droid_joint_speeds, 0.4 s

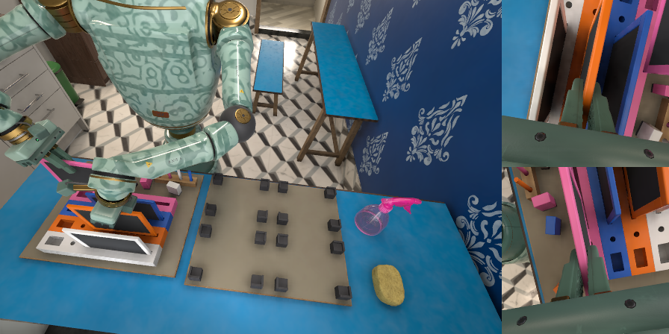R joints 73 47 -71 111 115 -93 -3, 439 -137 199, 0 38 -93, 100 0 0, 7. L joints 73 16 -70 73 107 -92 -12, 543 12 159, 0 -39 -92, -100 0 0, 7. Torso joints 367. Base. Camera 775 354 724, -62 -1 -79, -10 99 7

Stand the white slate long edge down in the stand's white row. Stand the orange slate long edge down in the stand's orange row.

[0.00, 0.00, 0.00, 0.00, 0.00, 0.00, 0.00, 1.00, -0.06, 0.02, 0.03, 0.00, -0.04, 0.07, -0.07, 1.00, 0.000, 0.000, 0.000, 0.000]
